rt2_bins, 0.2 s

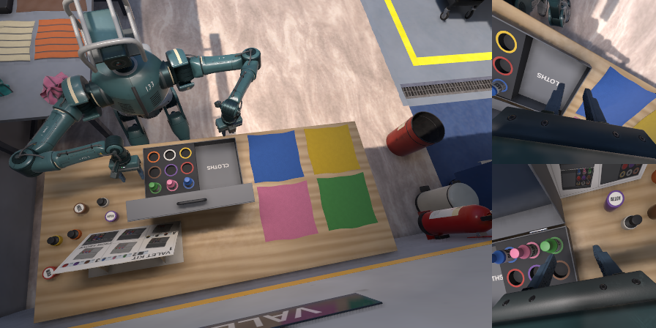R 402 -155 172, 36 -8 -93, -24 -97 -1, 70. L 365 319 205, 2 -1 -100, 1 100 -1, 36. Base. Camera 829 85 1287, -25 22 -94, 41 91 10

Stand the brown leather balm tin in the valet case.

0 122 93 125 130 134 118 93 128 128 128 128 128 128 172 128 128 128
